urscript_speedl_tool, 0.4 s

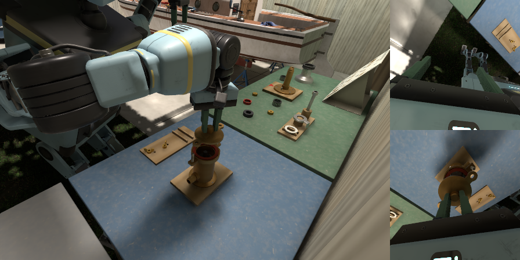R 60 333 463, 0 100 1, -96 0 -28, 22. L -57 169 980, 0 100 0, -30 0 -95, 110. Base. Camera 536, 3 60 80, 100 -5 0

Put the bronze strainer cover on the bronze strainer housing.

speedl(in_tool([0.030, 0.024, 0.023, 0.01, 0.00, 0.11]), a=5) # right
rq_move(254) # right
speedl(in_tool([0.000, 0.000, 0.000, 0.00, 0.00, 0.00]), a=5) # left
rq_move(0) # left
set_base([0.000, 0.000, 0.000])
